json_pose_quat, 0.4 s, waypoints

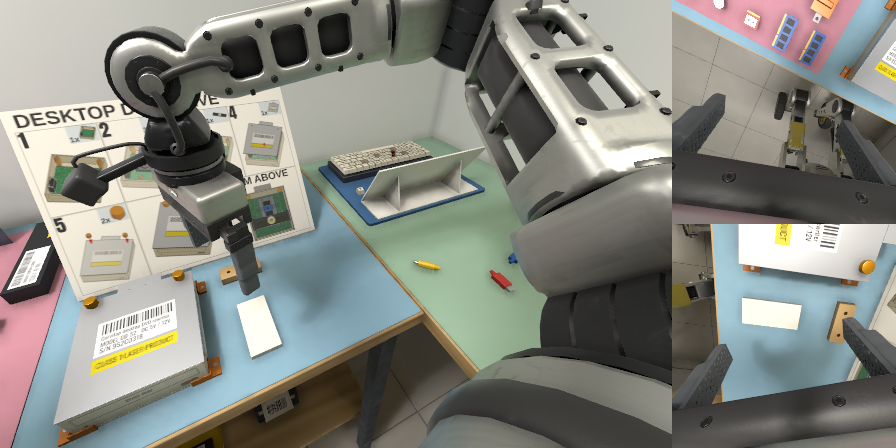R 396 -111 137, 0 0 -100, 99 13 0, 110. L 371 253 256, 0 0 -100, 0 -100 0, 110. Head -40 38. Camera 106 -55 393, 60 -51 -62, -64 -77 0
{"right": {"position": [0.396, -0.111, 0.137], "rotation": [0.002, -0.659, -0.752, -0.001], "gripper": 0.110}, "left": {"position": [0.371, 0.253, 0.256], "rotation": [0.000, -1.000, -0.001, 0.000], "gripper": 0.110}, "head": [-0.696, 0.664]}

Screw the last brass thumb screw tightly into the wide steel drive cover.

{"done": true}
